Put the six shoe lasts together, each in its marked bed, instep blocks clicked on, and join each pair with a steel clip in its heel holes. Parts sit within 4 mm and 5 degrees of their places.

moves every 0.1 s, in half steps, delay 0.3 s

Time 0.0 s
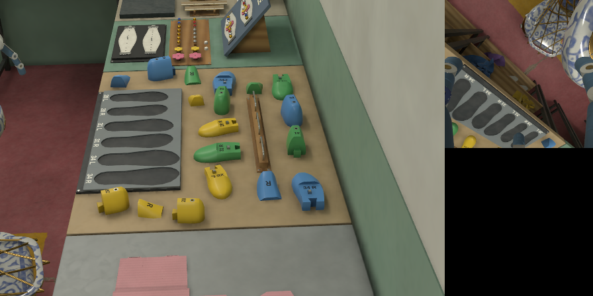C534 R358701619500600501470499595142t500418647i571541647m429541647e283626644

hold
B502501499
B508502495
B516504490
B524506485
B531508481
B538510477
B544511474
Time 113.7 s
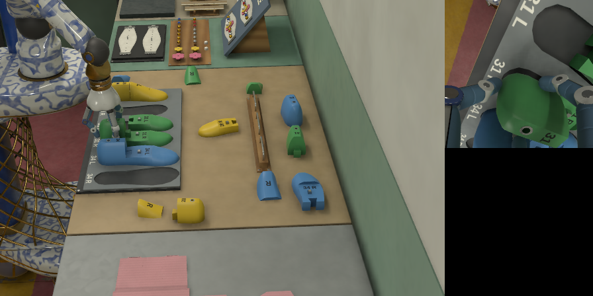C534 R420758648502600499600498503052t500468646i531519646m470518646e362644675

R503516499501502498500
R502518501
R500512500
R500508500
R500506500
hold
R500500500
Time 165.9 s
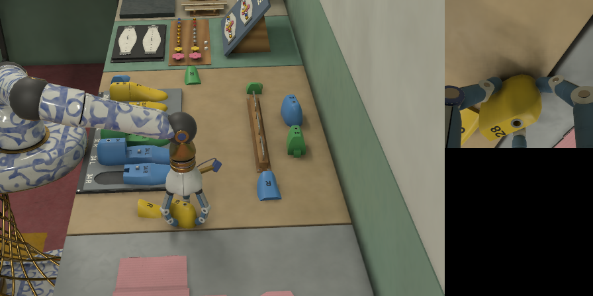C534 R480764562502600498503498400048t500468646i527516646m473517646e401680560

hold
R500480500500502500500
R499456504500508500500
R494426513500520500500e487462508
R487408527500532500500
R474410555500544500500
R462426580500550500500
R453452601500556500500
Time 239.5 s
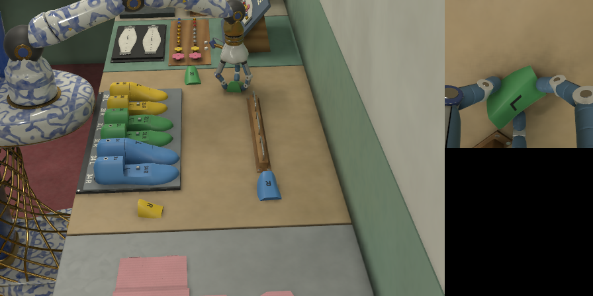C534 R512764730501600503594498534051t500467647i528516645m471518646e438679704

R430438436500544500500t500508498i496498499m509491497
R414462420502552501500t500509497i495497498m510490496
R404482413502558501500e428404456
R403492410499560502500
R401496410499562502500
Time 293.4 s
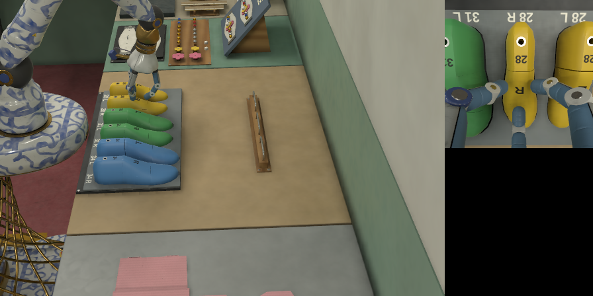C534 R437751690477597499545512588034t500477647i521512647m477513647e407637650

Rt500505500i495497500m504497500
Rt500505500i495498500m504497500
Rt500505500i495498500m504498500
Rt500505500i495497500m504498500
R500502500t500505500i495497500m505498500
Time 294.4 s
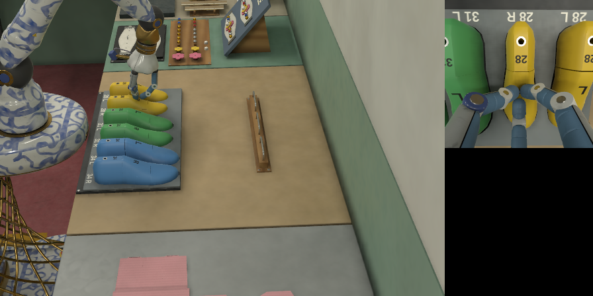C534 R437751690477597499545512588005t500492647i509505647m489507647e407637650

R500518500t500503499i496497498m502498499
R498528499t500506497i493495496m505497496
R498534499t500520488i475485481m523486482
R496538499t500535472i459476455m540477457
Rt500541460i454473437m544474440
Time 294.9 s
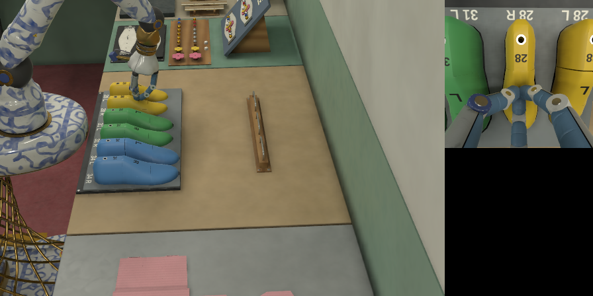C534 R438752690477597499545511588000t500494647i506504648m492505648e408637650

Rt500540462
Ri456472440m543474441
hold
R497528501
R497518501
R497508501
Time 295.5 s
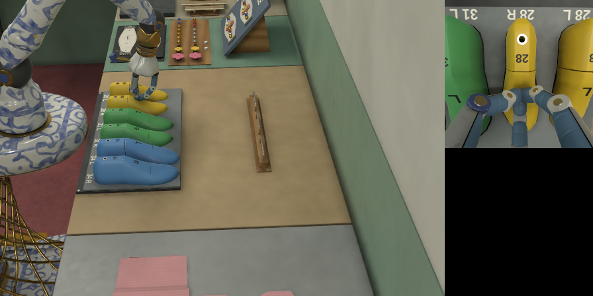C534 R438753690476597499545512588000t500497645i504505645m495505646e409638650

R497500501
R503486499t500535468i459474448m540475449
R509472497499504497500t500517486i475483476m525484476
R535470488497510495500t500493499i502498496m499499496
R572476477496520492500t500484502i513505501m488506501
R603486468495528490500t500486502
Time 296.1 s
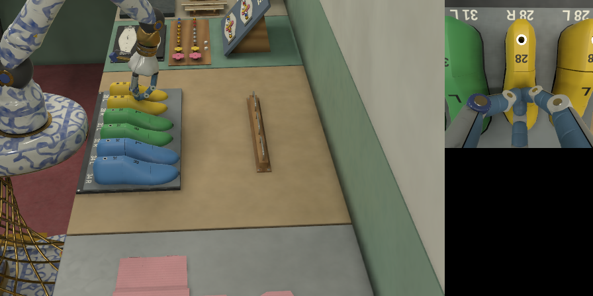C534 R438752690476597499545512588000t500497645i504505646m495505646e408638650

R617494464494536487500
R619500462493542483500
R622502461493546481500
R622500461496548480500
R622500461498550480500
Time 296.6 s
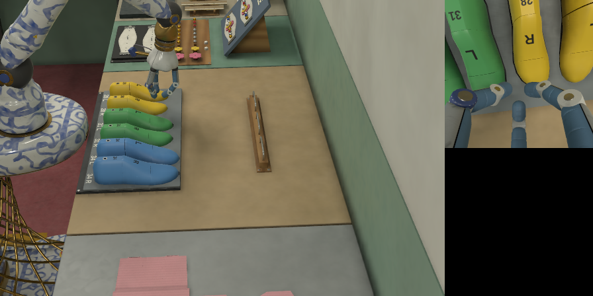C534 R457747684483599500562511577021t500481647i516509646m484509646e411640649

R622502461498550480500e544542495
R622502461500548479500e545546496
R622502461502546480500
R623502462502544482500
R617508464503538484500
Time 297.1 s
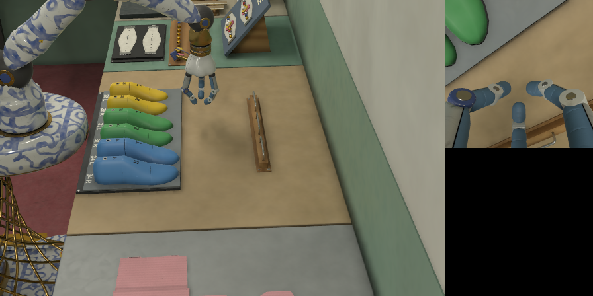C534 R489746674498600500590502544024t500480647i517509647m483510646e422649649

R611514466505532485500
R586520473504522489500
R556526482500512494500
R530524491
R511514497
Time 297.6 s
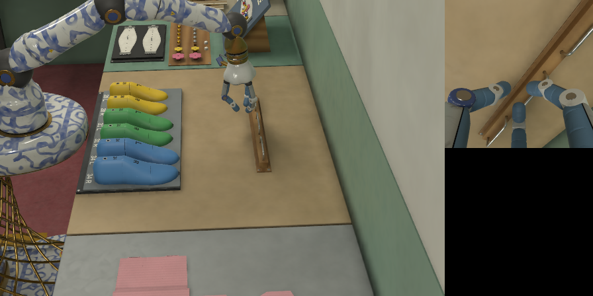C534 R519748664511599501599489509024t500480647i517509647m483510647e435667649

hold
R500500500501500498500
hold
hold
R501508504501500498500
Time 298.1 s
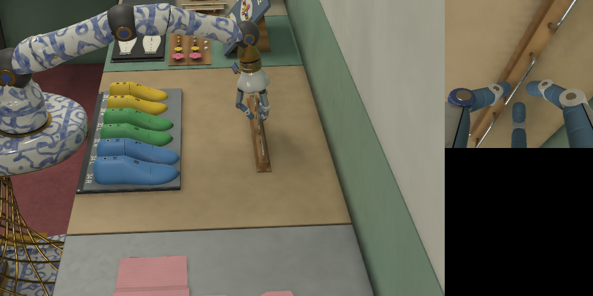C534 R527752661514599500599486504024t500480647i517509647m483510647e439676650

R499516508501500496500
R500520506
R501516503
R502512501
hold
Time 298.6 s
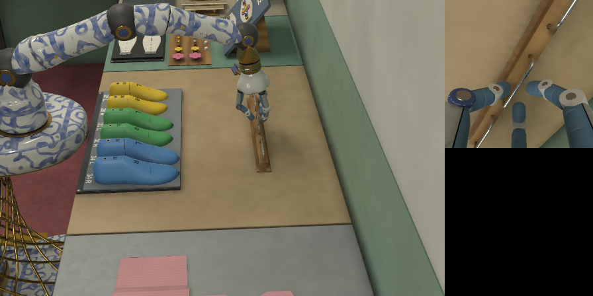C534 R527754662516599501599484504024t500480647i517509647m483510647e439675650

hold
Rt500503500i497499500m502499500
Rt500505500i495498500m504497500
Rt500505500
Rt500505500i495497500m504497500
Rt500505500i495497500m504498500
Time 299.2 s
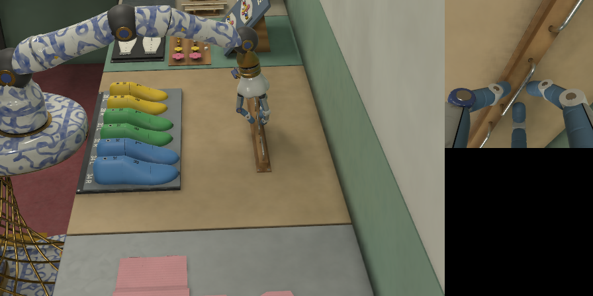C534 R528756662516599501599484504023t500480647i517509647m483510647e440676650

Rt500505500i495497500m504498500
Rt500503500i495497500m505498500
Rt500500499i499499499m505497499
Rm505496499
Rt500500499m505496499
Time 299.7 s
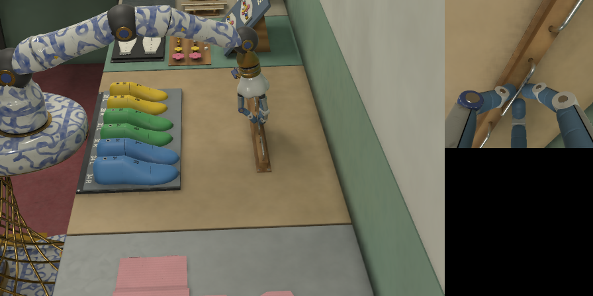C534 R528756662516599501599484504009t500488647i510506647m488507647e440676650

hold
Rt500504498i496497498m503497497
hold
Rm502498498
hold
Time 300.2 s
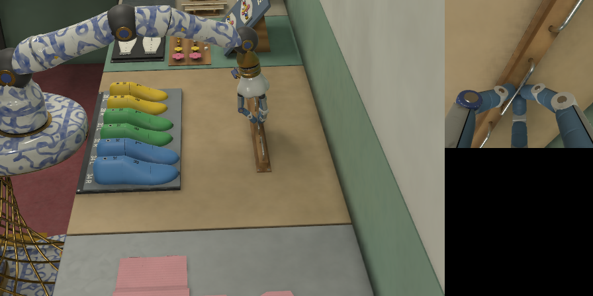C534 R528756662516599501599484504006t500486647i509506647m494505647e440676650

hold
R500478500
R497454501
R486426504
R469414511
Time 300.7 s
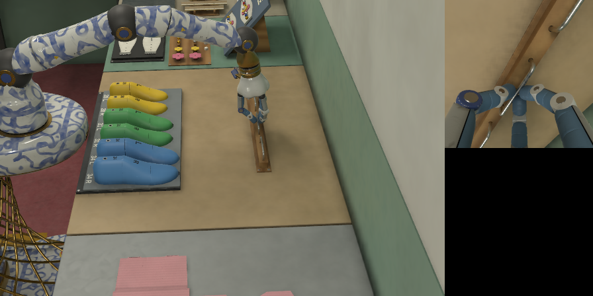C534 R528756662516599501599484504004t500487646i507505646m494505646e440676650

R441424521
R417444530
R399466535
R392484537
R391494539
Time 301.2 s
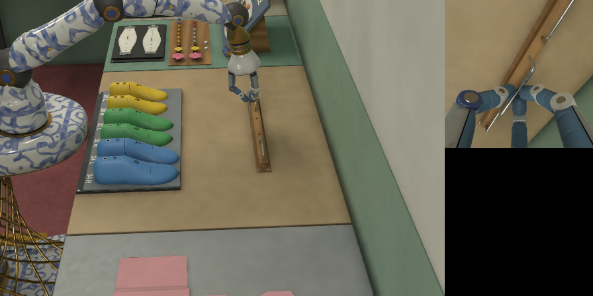C534 R519738665517599501599483504004t500487646i507505646m494505646e433663650

R391498539
R391500539
R392500537
R389498538
R389498538499498502500
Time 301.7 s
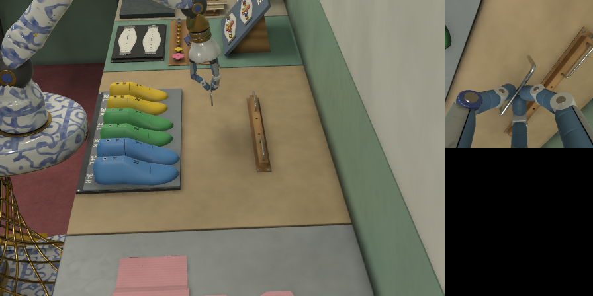C534 R491735675517599501598483504004t500487646i507505646m494505646e413641653

R391498539
R393500539
R391500541501500504500
R391498539
R393498539
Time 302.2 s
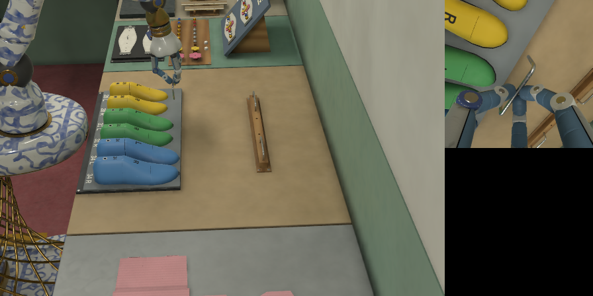C534 R463735685517598500598483504004t500487646i507505646m494505646e394630656

R391500541499500502500
R393504539
R401508536
R422514528
R450518518
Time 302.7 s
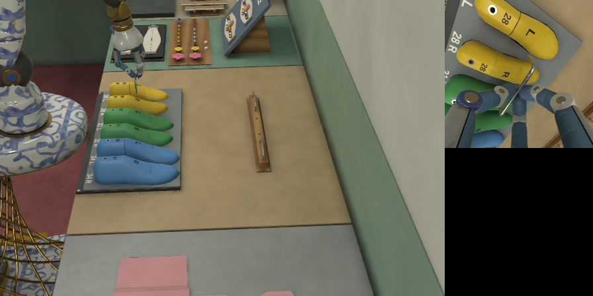C534 R435736696517599500598483504004t500487646i507505646m494505646e375625657

R476514509
hold
hold
hold
R504508501502496507500
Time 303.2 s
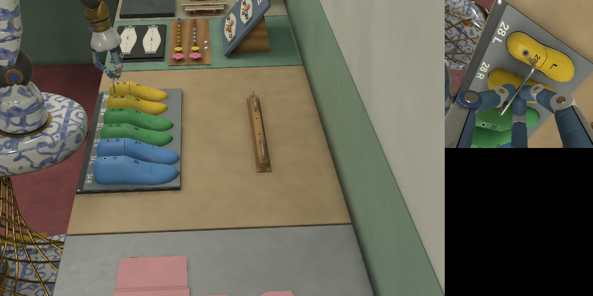C534 R420739701516599500599484504004t500487646i507505646m494505646e368624657

R504514501503494511500
R504514499
R501508498
R500506500
R500506500
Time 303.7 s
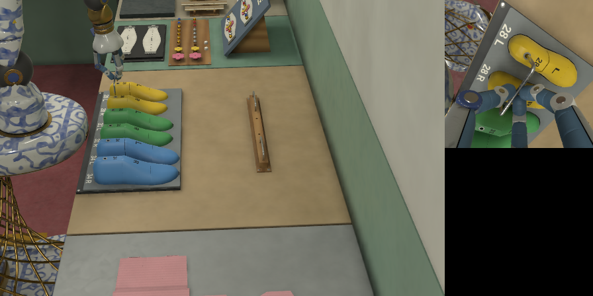C534 R421741701511599501599489507004t500487646i507505646m494505646e371624658

R500508500
R500508500
hold
hold
hold
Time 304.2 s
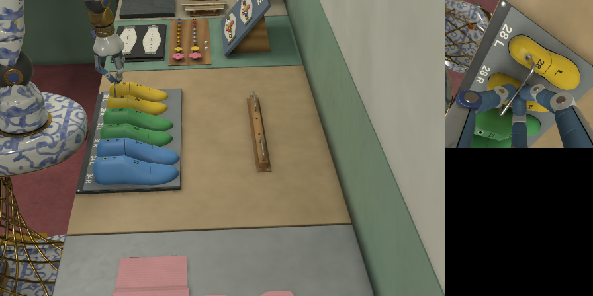C534 R421743701511599502599489507004t500487646i507505646m494505646e373625658

R496504499
R492508498t500503499i498498499m501499499
R492512499
R494512500499500502500t500502499
R496510501i499499499
R498506499m500499500
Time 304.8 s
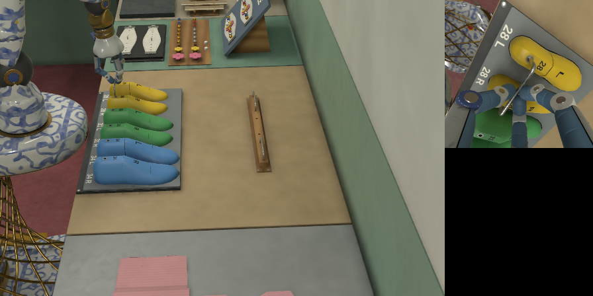C534 R420744701511599502599489507004t500487646i507505646m494505646e374625659

R503504499
R506502500t500502500i499498500
R508500501
R506500500
R504500499
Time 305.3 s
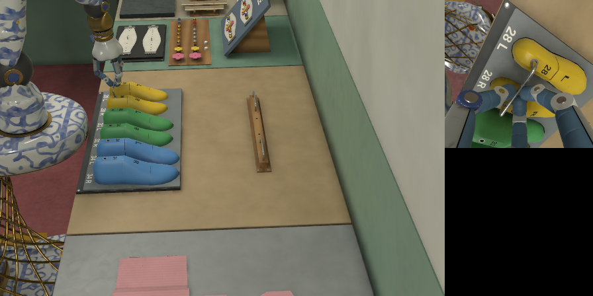C534 R419746701510599501599490507005t500487646i507506646m493505646e376625659

hold
hold
hold
Rt500501500i500499500m500499500
Rt500499500i499500500m501500500
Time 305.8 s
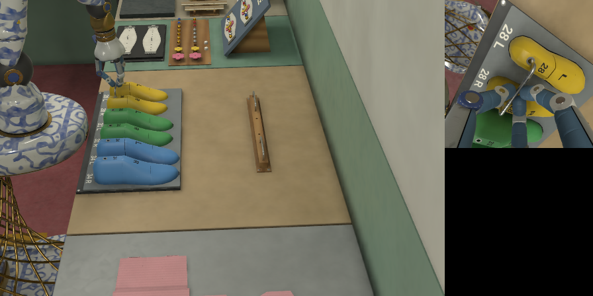C534 R421746701510599501599490507005t500487647i507506647m493505647e377625660

Ri501501500m499501500
Rt500498500i502501500m498501500
Rt500498500i503501500m497501500
Rt500497500i503501500m497502500
Rt500493500i509504500m491505500
Rt500495499
Rm493503500
hold
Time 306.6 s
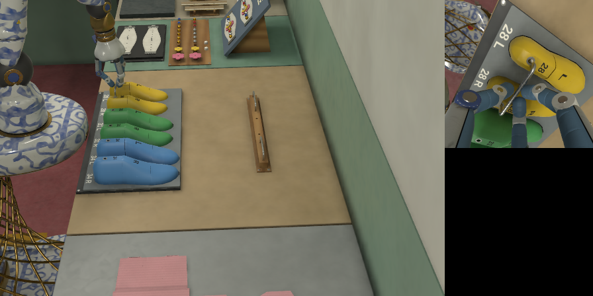C534 R421747701510599501599490507011t500484647i510507647m490507647e377625660

hold
hold
R500498500
R500494500
R500486500
R500480500
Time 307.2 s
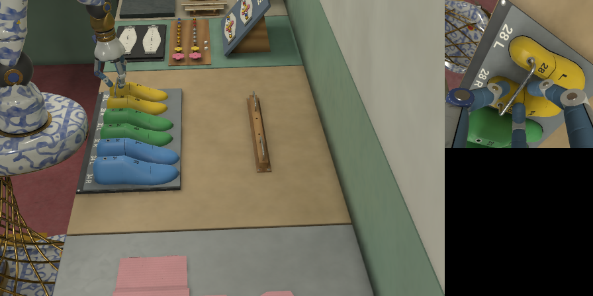C534 R421747701510599501599490507026t500479646i518511647m482511647e377625660

R509474499500494500500
R524472497499484497500
R551478497497466497500
R582486494493444496500
R603494493491428495500
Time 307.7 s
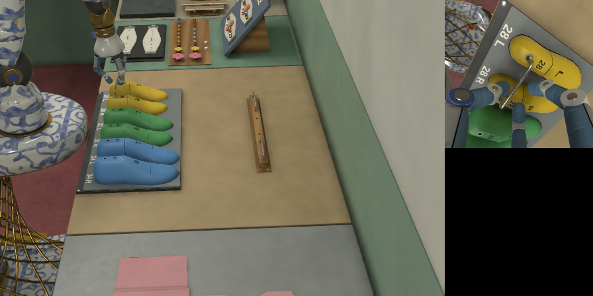C534 R421743701510599502599490508026t500479646i518511647m482511647e374625658

R607500494490420493500e572518498
R602500495490416493500t500501500i498499499m502499499e574522492
R598500495488416492500
R592500496488414492500
R588500494486416491500i501500500m500500501
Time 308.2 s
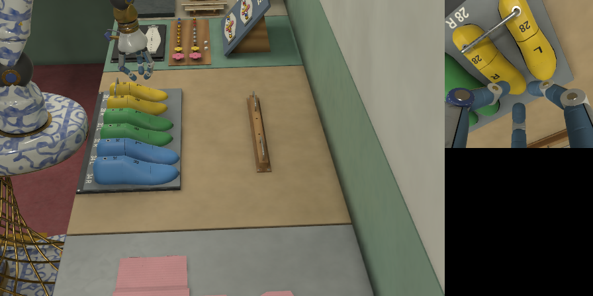C534 R442739699513599502582489556026t500479646i518511647m482511647e385627658

R586500494486416491500
R587500496486414491500
R585500496486416491500
R583500495484416491500
R585502496484416491500
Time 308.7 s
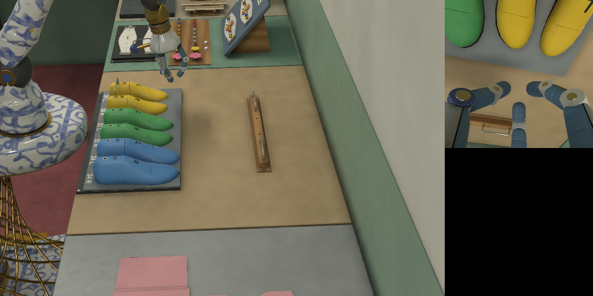C534 R466739698516599501520496598024t500480646i517510646m483510647e402634655

R587502496482416492500
R590500495482416492500
R592500496482416492500
R596500495482418492500
R602502495480416491500
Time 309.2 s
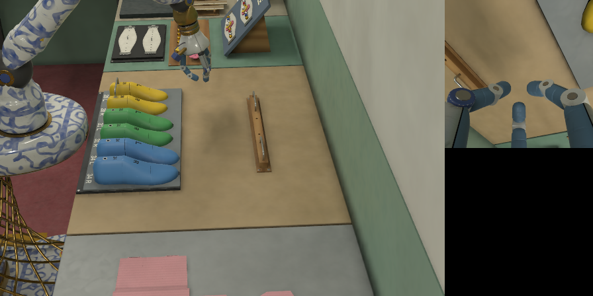C534 R489739696521598501447510584024t500480646i518510646m483510647e418645651

R600518494480420491500
R592544496480426491500
R566560498485446493500
R533556502494472494500
R510538503497490495500
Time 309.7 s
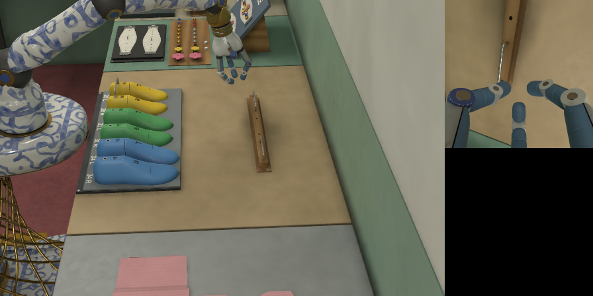C534 R514740694524597501405523523024t500480646i518510646m483510647e433663650

R501516503
R499506502
hold
hold
R502510501501500503500
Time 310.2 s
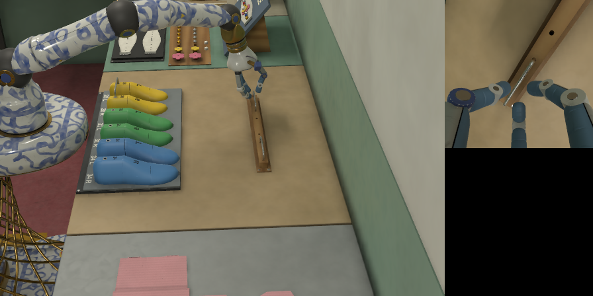C534 R524751694527596501404527496024t500480646i518510646m483510647e439675653

R506522502503500505500
R508528502
R506524502
hold
R502504501
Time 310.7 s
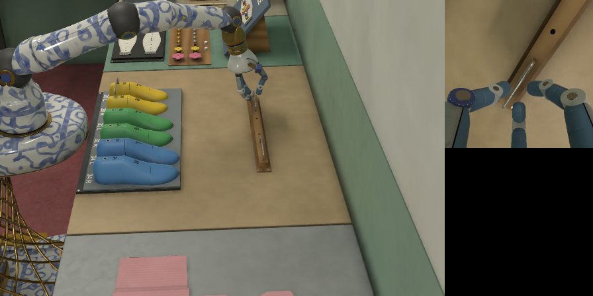C534 R524754694525597502403525497024t500480646i518510646m483510647e440677653

hold
Rt500502500i498499500m503498499
Rt500505500i496498500m505497499
hold
Rt500505500i496498500m504498500
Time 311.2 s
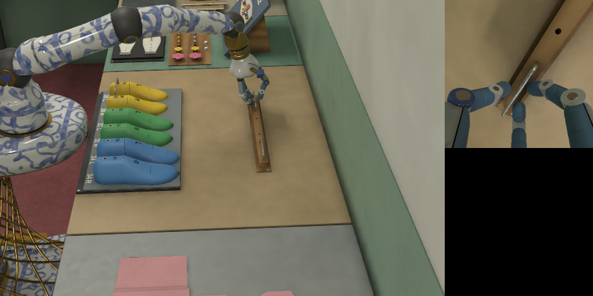C534 R525757694525597502403525497024t500480646i518510646m483510647e441679654

Rt500505500i496498500m504498500
Ri496498500m504498500
Rt500505500i496498500m504497500
Rt500499500i496497500m504497500
Rt500499500i496497500m504497500
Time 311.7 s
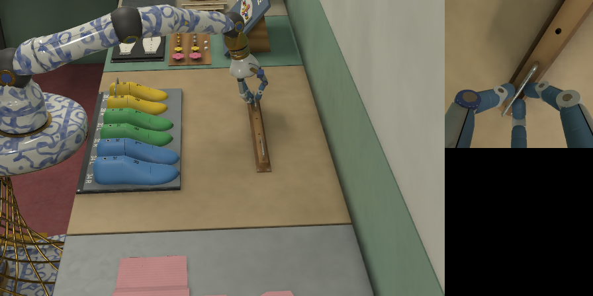C534 R525757694525597502403525497012t500486646i513508646m488507646e441679654

Ri495497500m505496500
Ri495497499m505497499
Rt500503498i498498498m503498498
Rt500505498i497498497m504497497
Rt500506498i496498497m504497497
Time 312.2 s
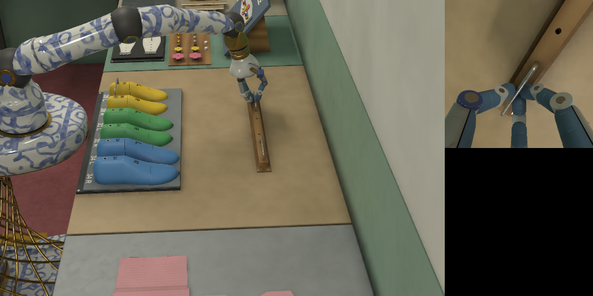C534 R525757694525597502403525497006t500486647i508505647m493505648e441679654

hold
hold
hold
R500478500
R498454499500502500500
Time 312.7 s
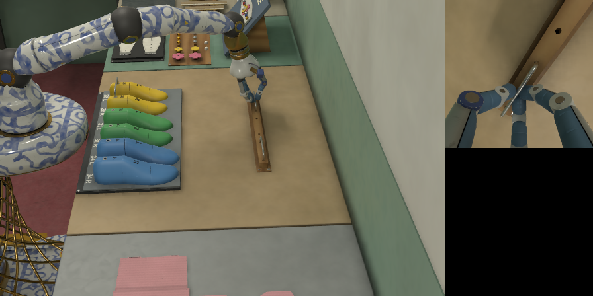C534 R525757694525597502403525497003t500487647i507505646m494504647e441679654

R489428496500520500500
R473414492500542500500
R449418484500562500500
R424434474499576502500e454418492
R412460468499582502500
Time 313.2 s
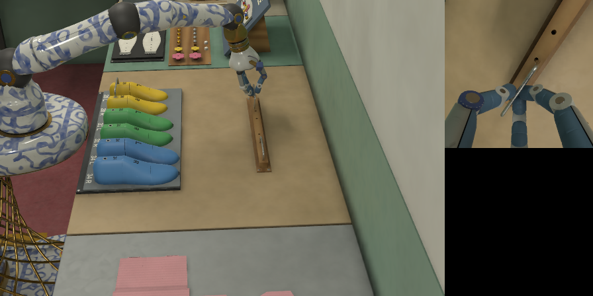C534 R524749694525597501403525502003t500487647i507505646m494504647e439675654

R408480466499584502500
R408492466499586504500
R414498468499584504500
R415500469497586503500
R415500469497586503500
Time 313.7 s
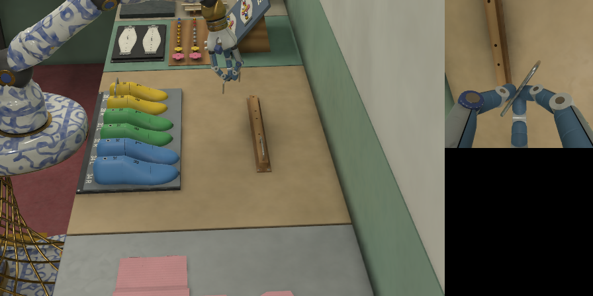C534 R505735687521597485425526561003t500487647i507505646m494504647e427655653

R417500470499586504500
R420500468499586504500
R418500468499588504500
R418500468499586504500
R418500468499584504500
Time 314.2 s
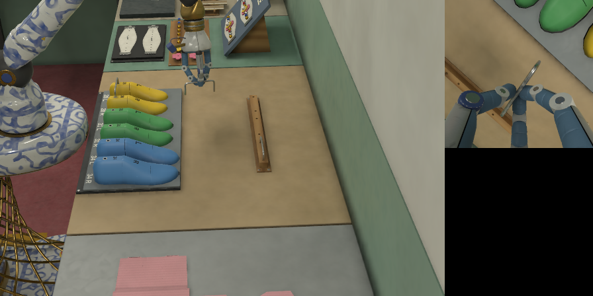C534 R483735679504597474487526596003t500487647i507505646m494504647e417644655

R415500464499586504500
R411500463499586504500
R407500462499586504500
R404500459499586504500
R398500457499584504500
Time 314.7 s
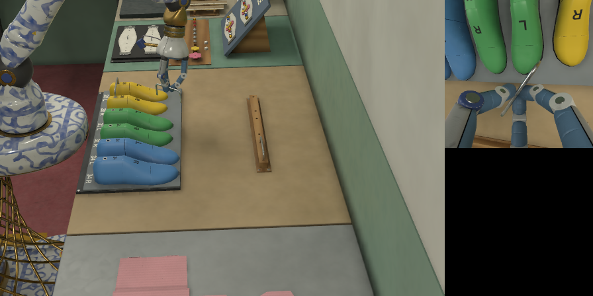C534 R461735671484596478557527578003t500487647i507505646m494504647e407637653

R398502457501576504500
R403508461501562504500
R426514470499538502500
R450518480
R476512490
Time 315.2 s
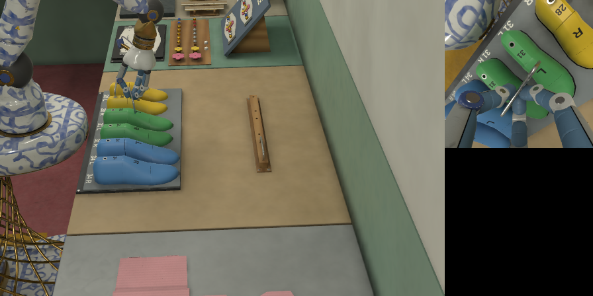C534 R435735662472596495594528519003t500487647i507505646m494504647e389628650

hold
hold
hold
R499506504502500507500
R496512505503500511500
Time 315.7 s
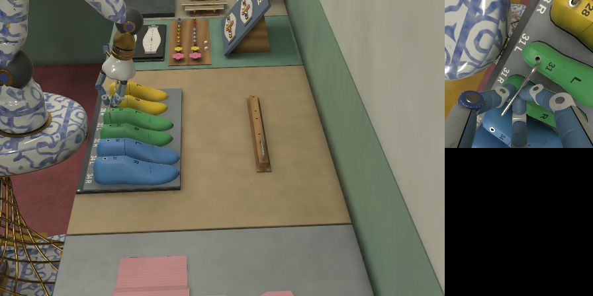C534 R423738658471596500596529503003t500487647i507505646m494504647e381626649

R499512502
R500508500501500503500
R500506500
R500508500
R500508500
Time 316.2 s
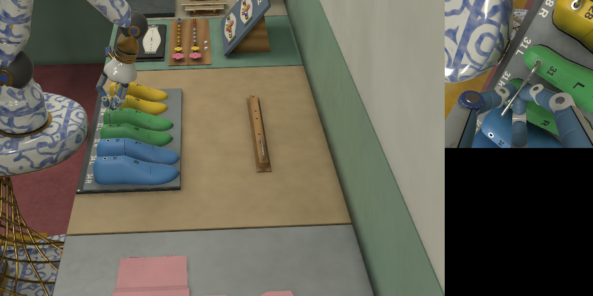C534 R423740658466594501594534504003t500487647i507505646m494504647e385627649

R500506500
R500504500
hold
hold
hold
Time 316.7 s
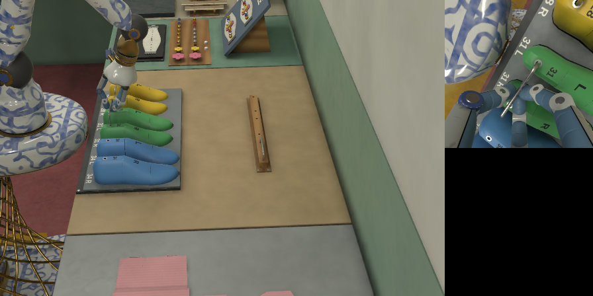C534 R423742658466594501594534504003t500488647i507505646m494504647e387627649

R496506499t500501499i497498499
R494512500i497499499m503499498
R494516500t500499501i496498501m503499500
R494514498t500501500i498500499m502499499
R496510499
